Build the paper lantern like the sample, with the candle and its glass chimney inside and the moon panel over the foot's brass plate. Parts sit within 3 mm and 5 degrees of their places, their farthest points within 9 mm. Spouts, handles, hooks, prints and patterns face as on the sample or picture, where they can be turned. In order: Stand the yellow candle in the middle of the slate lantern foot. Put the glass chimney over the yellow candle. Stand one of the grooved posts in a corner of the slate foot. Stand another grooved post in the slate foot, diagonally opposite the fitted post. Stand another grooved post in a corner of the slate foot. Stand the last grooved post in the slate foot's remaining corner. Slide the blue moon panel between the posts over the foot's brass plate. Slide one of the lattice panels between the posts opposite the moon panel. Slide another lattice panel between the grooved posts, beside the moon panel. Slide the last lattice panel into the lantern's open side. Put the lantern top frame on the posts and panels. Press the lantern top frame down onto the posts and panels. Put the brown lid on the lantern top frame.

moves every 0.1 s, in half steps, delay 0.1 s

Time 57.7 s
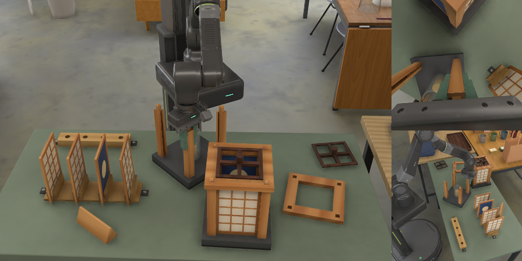C537 R492716527500600500425500434022e507598596

R501496504
R501494504
hold
hold
R499494504500500500520
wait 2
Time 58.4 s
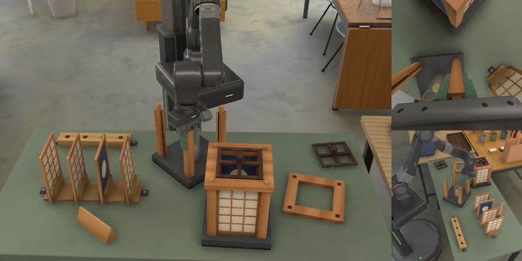C537 R492716527500600500425500434022e507597596

hold
R501494502
hold
hold
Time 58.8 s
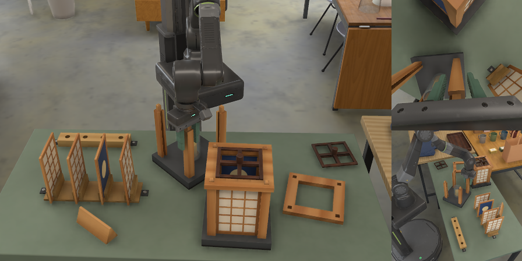C537 R492715527500600500425500434042e507597597

hold
hold
R501472504
R501442504
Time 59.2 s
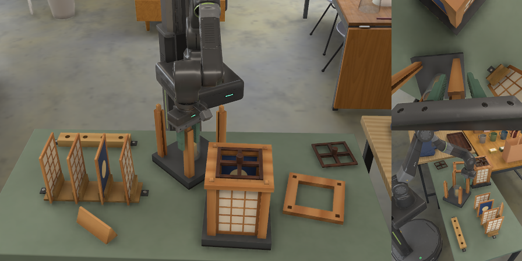C537 R492715527500600500425500434042e507597596

R501424504
R499420503500502500489
R485420499500510500500
R467428497500520500500
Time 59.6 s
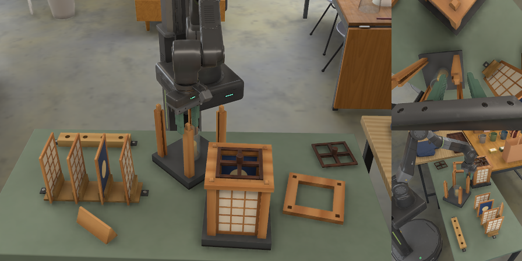C537 R492699527500600500424500435042e506593604

R438452492500528500500
R411478489500532500500
R400502486500534500500
R402514486500532500500
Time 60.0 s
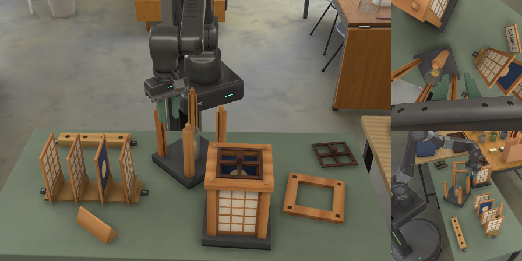C537 R477690524500600500412500453031e501592606

R404520487500532500500
R402522488500532500500
R402522488498532501500
R404522487499532503500
